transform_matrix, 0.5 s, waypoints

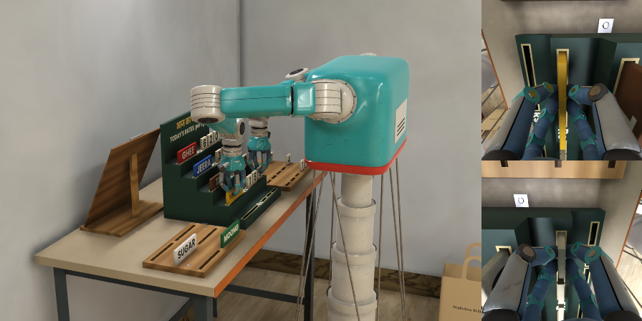R 380 -120 882, 0 0 -100, -72 69 0, 10, tips 0 -12 122, 11 0 123, 0 11 122, -12 0 122. L 377 126 881, 0 0 -100, 71 71 0, 9, tips 0 13 123, 10 0 123, 0 -10 123, -13 0 122. Base. Camera -454 2049 1618, 37 -88 -29, -92 -38 -1
right matrix: -0.694 -0.720 -0.001 0.380 -0.720 0.694 0.001 -0.120 0.001 0.001 -1.000 0.882; gripper: 0.010; thumb: 0.000 -0.012 0.122; index: 0.011 0.000 0.123; middle: 0.000 0.011 0.122; ring: -0.012 0.000 0.122
left matrix: -0.708 0.706 -0.003 0.377 0.706 0.708 -0.003 0.126 0.000 -0.005 -1.000 0.881; gripper: 0.009; thumb: 0.000 0.013 0.123; index: 0.010 0.000 0.123; middle: 0.000 -0.010 0.123; ring: -0.013 0.000 0.122
base: 0.000 0.000 0.000

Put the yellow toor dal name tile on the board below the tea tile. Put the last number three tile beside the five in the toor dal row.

right matrix: -0.694 -0.720 -0.002 0.380 -0.720 0.694 0.000 -0.120 0.001 0.002 -1.000 0.882; gripper: 0.029; thumb: 0.000 -0.023 0.122; index: 0.024 0.000 0.123; middle: 0.000 0.023 0.122; ring: -0.023 0.000 0.122
left matrix: -0.708 0.706 -0.004 0.377 0.706 0.708 -0.002 0.127 0.001 -0.004 -1.000 0.880; gripper: 0.031; thumb: 0.000 0.024 0.123; index: 0.025 0.000 0.123; middle: 0.000 -0.024 0.123; ring: -0.025 0.000 0.123
